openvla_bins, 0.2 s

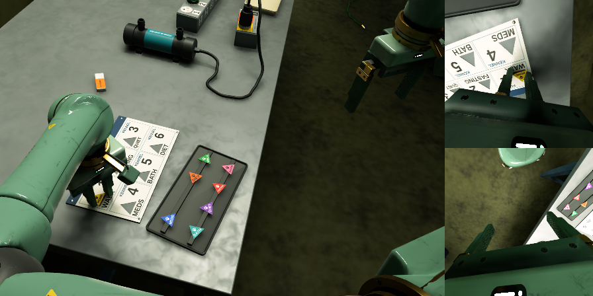R 277 -90 657, -12 64 76, -90 25 -35, 110. L -237 91 713, -12 64 76, -68 50 -53, 25. Camera 647, 12 -64 -76

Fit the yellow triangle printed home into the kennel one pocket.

128 128 128 128 128 128 255 127 129 130 128 128 128 56
